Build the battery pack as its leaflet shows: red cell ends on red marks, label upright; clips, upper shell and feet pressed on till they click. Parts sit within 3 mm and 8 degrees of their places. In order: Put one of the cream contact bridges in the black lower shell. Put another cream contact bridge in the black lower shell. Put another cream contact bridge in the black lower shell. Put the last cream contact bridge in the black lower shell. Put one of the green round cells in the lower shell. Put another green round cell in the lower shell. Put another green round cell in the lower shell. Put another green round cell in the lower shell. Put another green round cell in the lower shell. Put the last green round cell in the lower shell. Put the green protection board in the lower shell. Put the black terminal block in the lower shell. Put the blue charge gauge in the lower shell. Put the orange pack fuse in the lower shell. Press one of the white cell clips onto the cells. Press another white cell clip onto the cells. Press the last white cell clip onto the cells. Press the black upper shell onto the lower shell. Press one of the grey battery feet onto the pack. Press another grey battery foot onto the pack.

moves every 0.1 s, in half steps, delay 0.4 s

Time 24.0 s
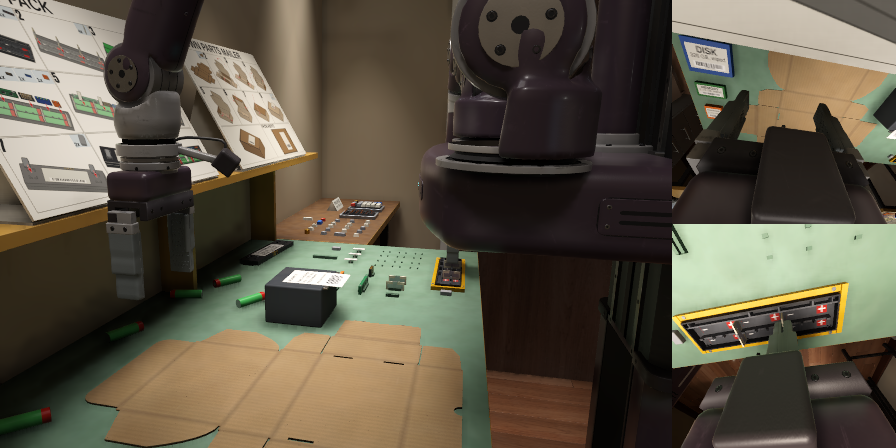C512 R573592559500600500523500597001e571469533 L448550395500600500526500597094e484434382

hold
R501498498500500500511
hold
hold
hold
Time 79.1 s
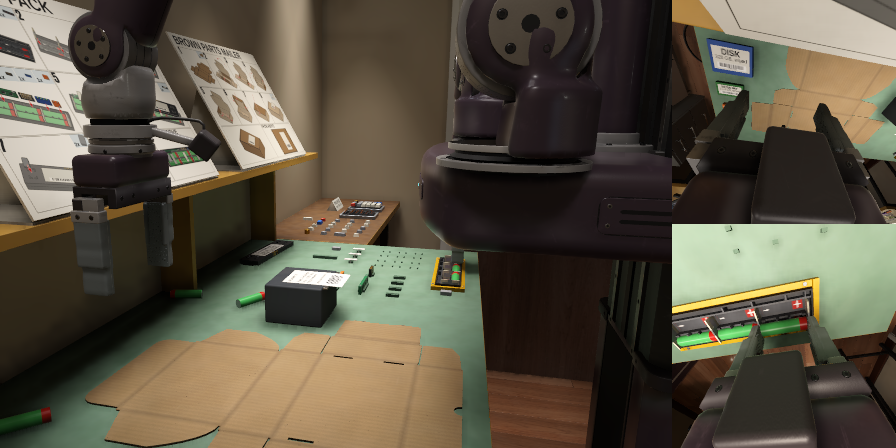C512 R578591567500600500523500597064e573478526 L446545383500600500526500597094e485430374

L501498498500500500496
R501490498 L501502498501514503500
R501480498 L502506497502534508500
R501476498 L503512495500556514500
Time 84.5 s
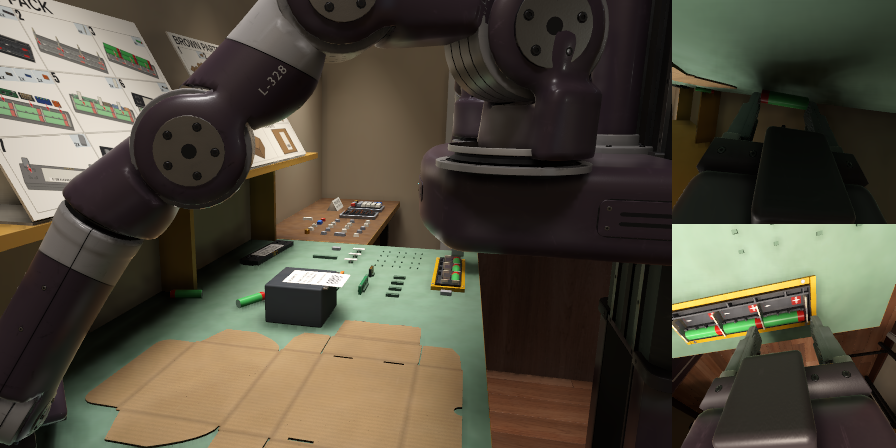C512 R578587567500600500523500597072e573474525 L403592393456554571415500447064e473508355

hold
L501496498
L501480498501498498500
L500462496503496495500
L497456486515482476500
L496466476528466456500
L492480471536458444500
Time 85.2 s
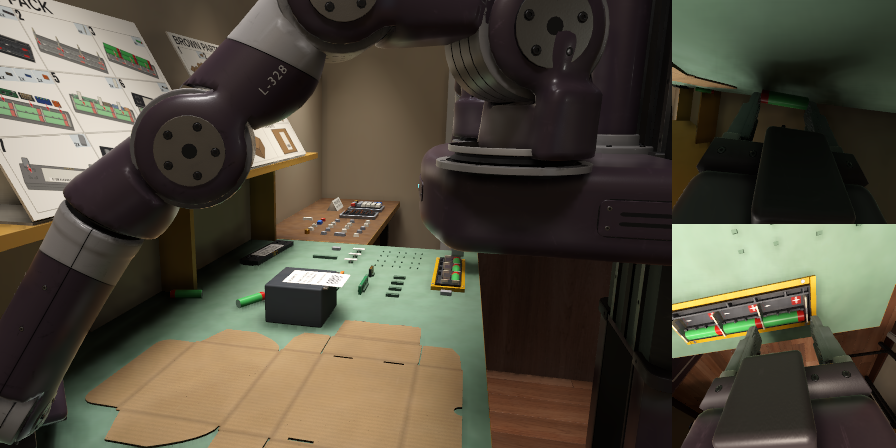C512 R578587567500600500523500597072e572474525 L403592393456554571415500447064e473508355

L492490471536456440500
L493496470536456440500
L493496470534456443500
L494496472534458448500
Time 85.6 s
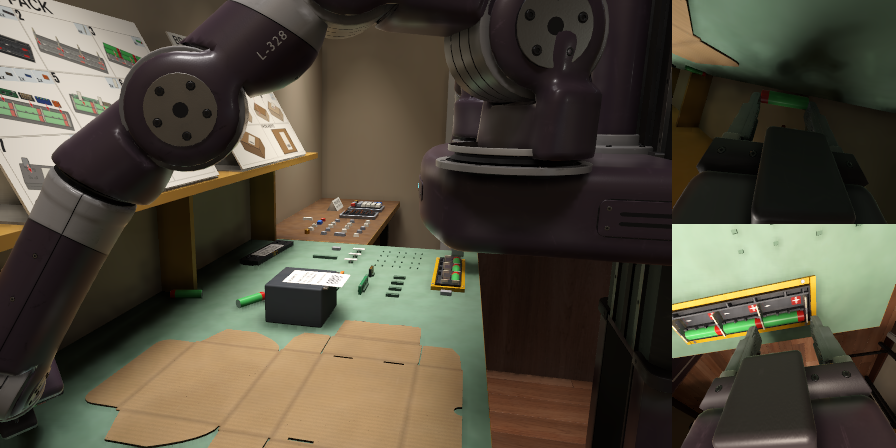C512 R578587567500600500523500597072e573474525 L403586391455554571424519437064e471500354

L495496475529464455500
L497496482523474465500
L499498487513482475500
L500498493506490487500
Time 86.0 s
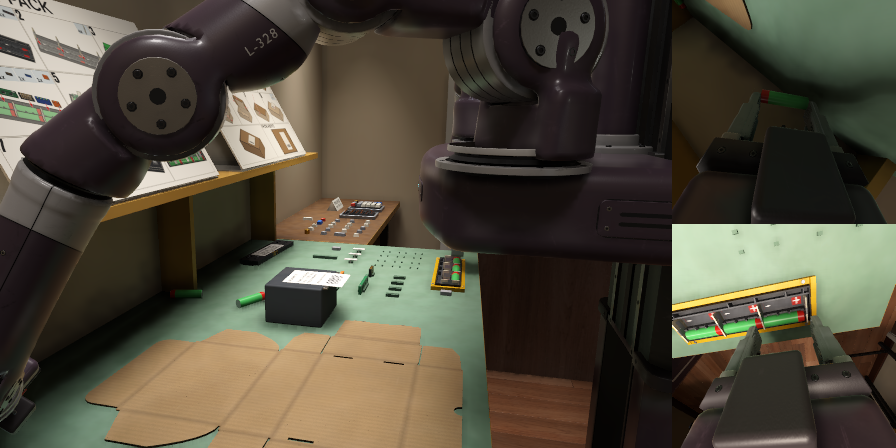C512 R578587567500600500523500597072e572474525 L401585385456555571464562430064e468498350

L500498496502496497500
hold
hold
hold
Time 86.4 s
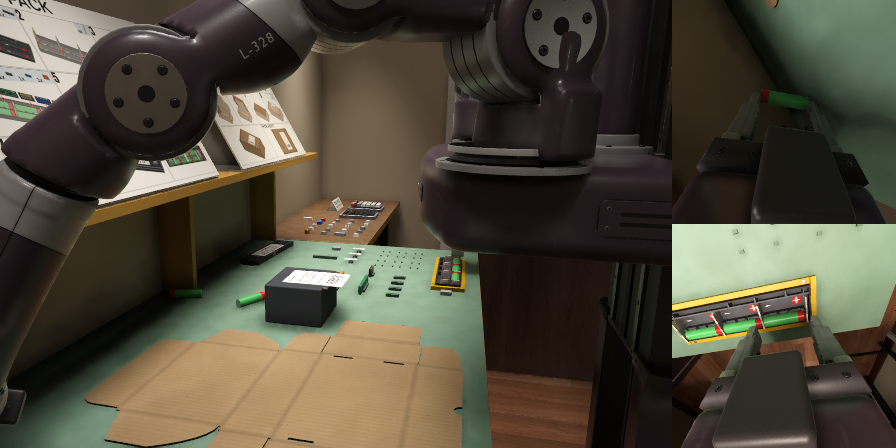C512 R578587567500600500523500597072e572474525 L400584381456554571497578438064e467498347

B499495500
B496487500
B493477501
L507494504500500500500 B490467501
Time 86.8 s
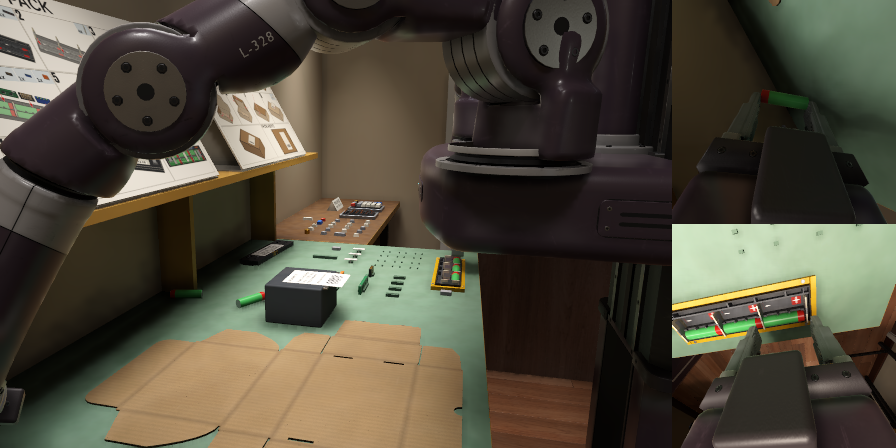C512 R578587567500600500523500597072e573474525 L400584381455555571499579439064e467498347

B488458501
L502496504 B485450501
B484444502
L502498501 B482439502
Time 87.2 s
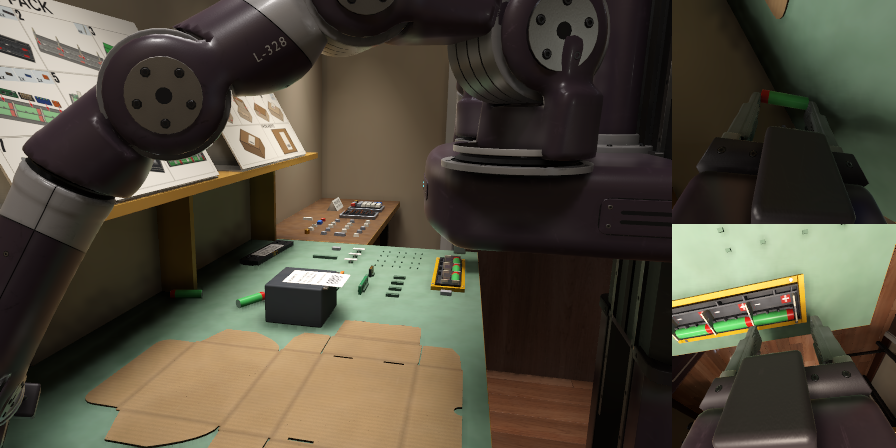C512 R581586572500600501523499597072e575474529 L403584386455554571499579439064e470498351

B481435502
B480432502
B480430502
B480431502
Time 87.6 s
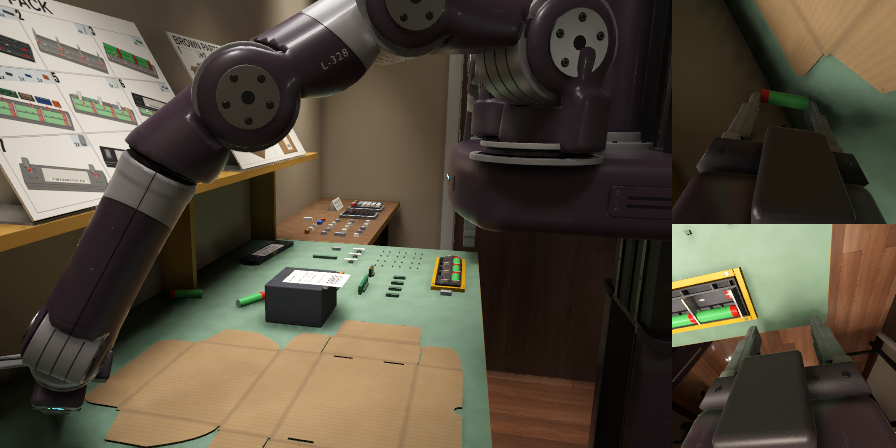C512 R592587591500600500523500597072e585474547 L415584405455554571499579439064e481498369

B480434502
B481437502
B483442501
B485448501
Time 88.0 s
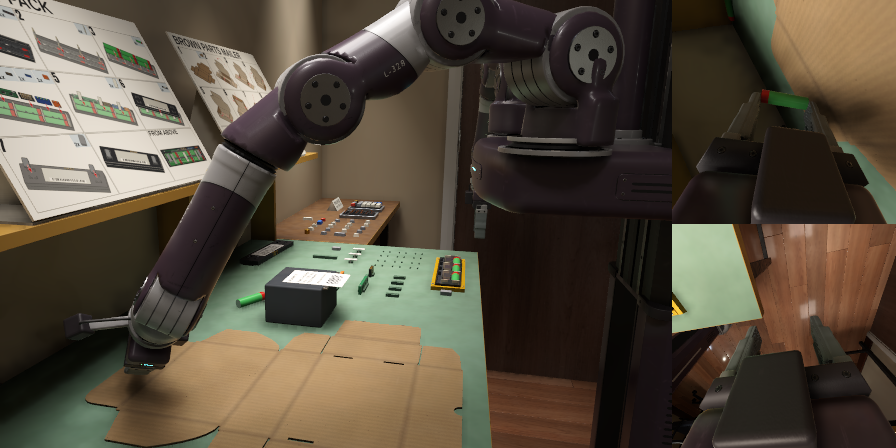C512 R606587617500600500522500597072e599474572 L430584429455554571500579439064e496498393

B487456501
B490464501
B492473501
B495483501
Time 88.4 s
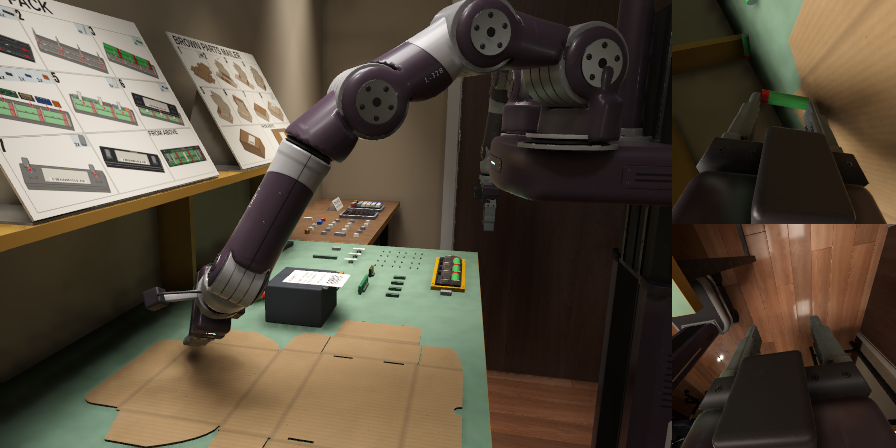C512 R619587640500600500522500598072e612474596 L444584452454555570500579439064e510498416

hold
hold
hold
L502492523497500498500 B500500500
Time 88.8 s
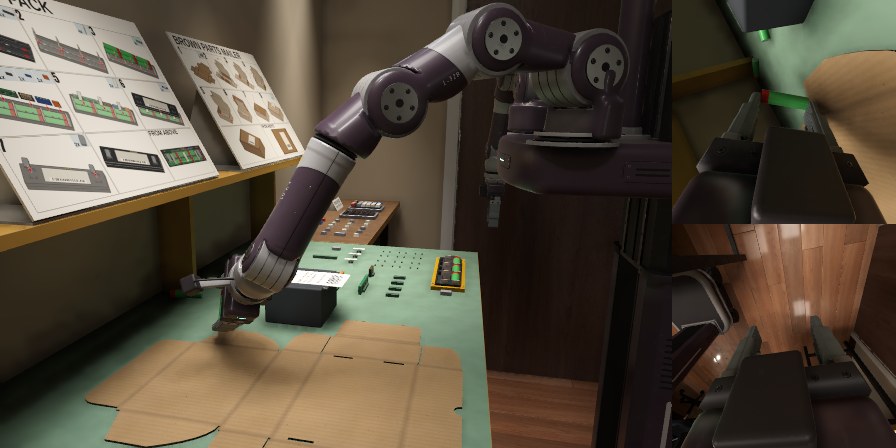C512 R626587653500600500522500598072e620473610 L451584464454555570500579439064e518498430

L506482554493502496500
L506470583490502494500
L507466600488500492500
L512466607488496490500
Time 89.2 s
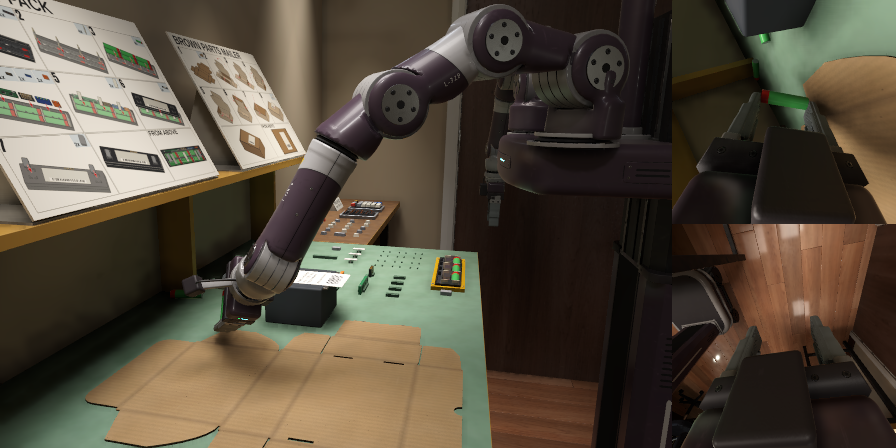C512 R625586653500600500521500598072e621473612 L451584464454555570501579439064e519498432

L516470608488494490500
L523472608490488489500
L531476608495484490500
L542482605499480487500
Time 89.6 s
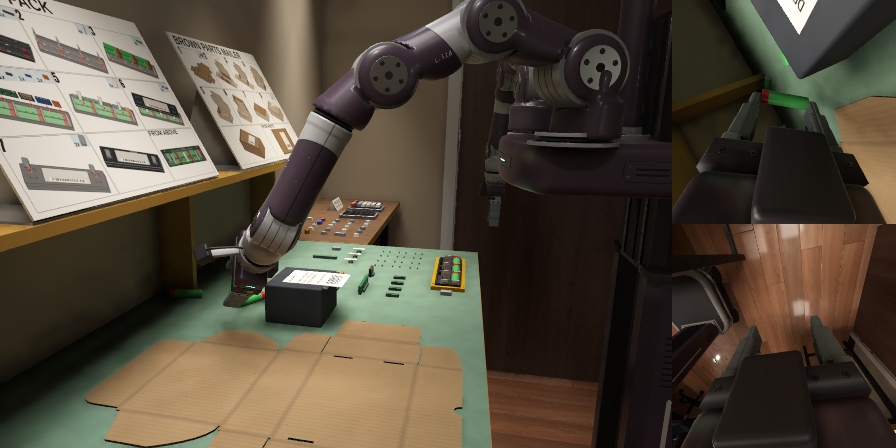C512 R626587654500600500522500598072e621474612 L452579483457562565504574433064e518488443

L549490601500478486500
L561498594502476482500
L574504585503476481500
L584510576500480481500
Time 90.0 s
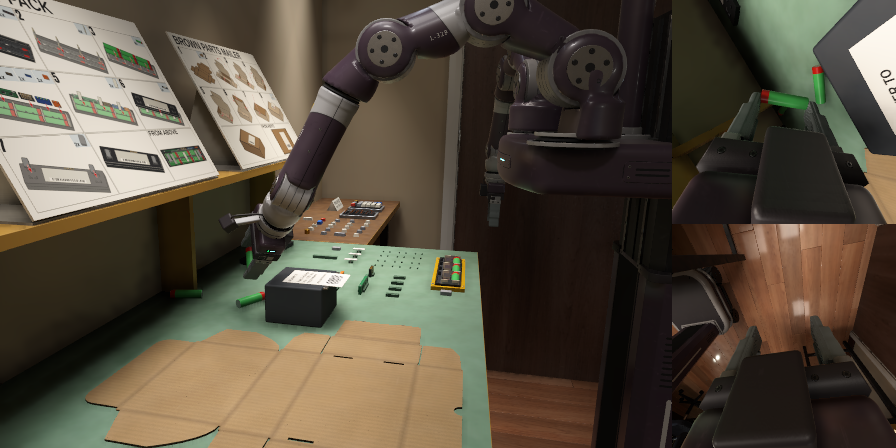C512 R626587654500600500522500598072e621474612 L457574506456569557517569430064e520478461

L592516568497482482500
L595518563493486481500
L596518557489490481500
L600516552484496480500
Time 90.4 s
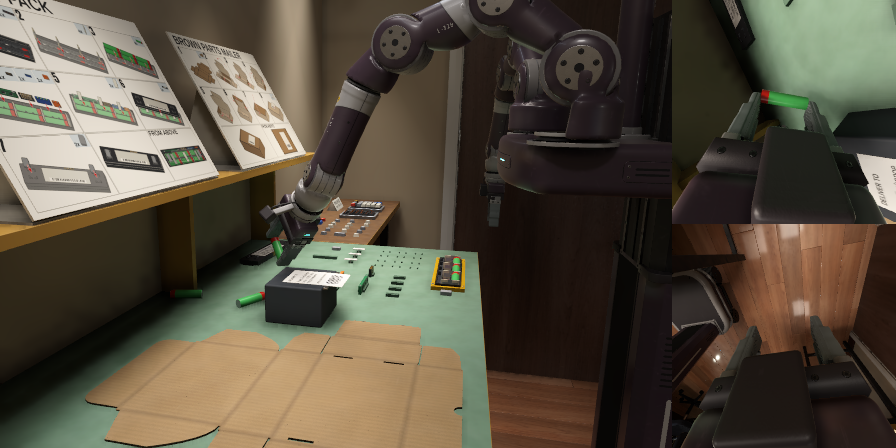C512 R626587654500600500522500598072e621474612 L471574525456574550538566436064e529473477

L602514549481500481500
L599514545479508481500
L596510540478516483500
L579508529481520485500
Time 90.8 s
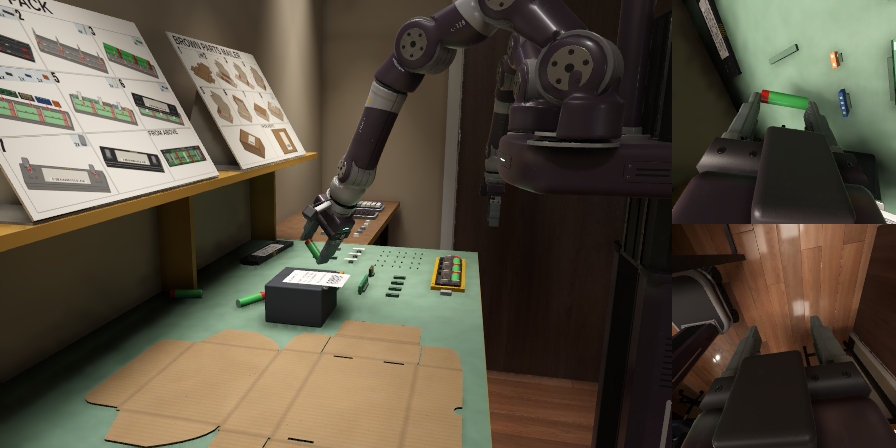C512 R626587654500600500522500598072e621473612 L490578539462583541552556436064e540472489

L555504519487518491500
L541502510492516495500
L534500510492514497500
L534500510491514496500
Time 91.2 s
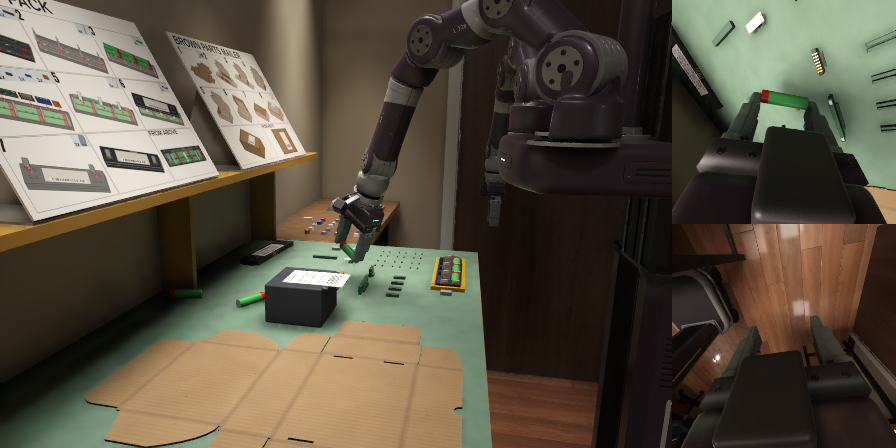C512 R626587654500600500522500598072e621473612 L510581548475592530553539425064e547469501

L535502508491514496500
L551504514487522494500
L579504525481538493500
L603504533475550494500
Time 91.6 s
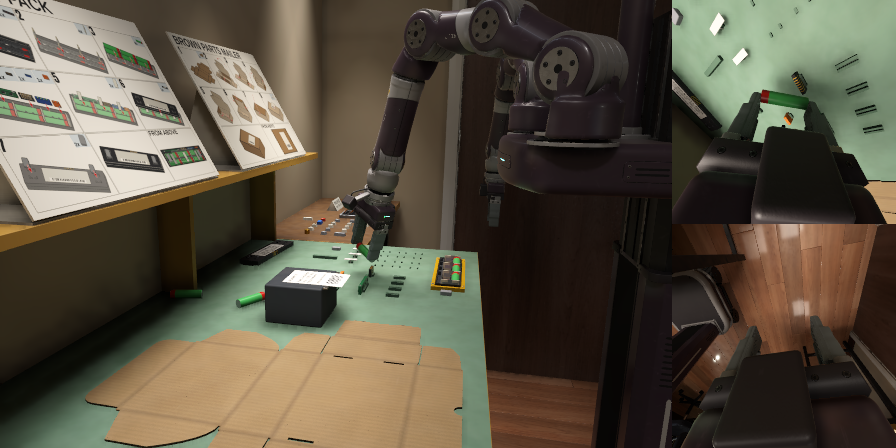C512 R626587654500600500522500598072e621473612 L518581551481595525546531417064e547465510

L610504535476556497500
L610502535481554497500
L610502535483548496500
L608504532486540496500
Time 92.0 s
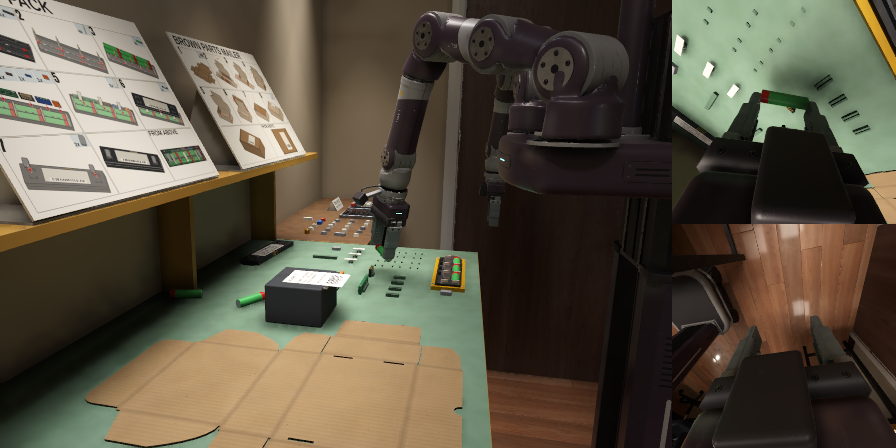C512 R626587654500600500522500598072e621473612 L532583556489598516528519406064e552464516

L604504531490534494500
L586506525494524491500
L557510518497516493500
L532512509500508496500
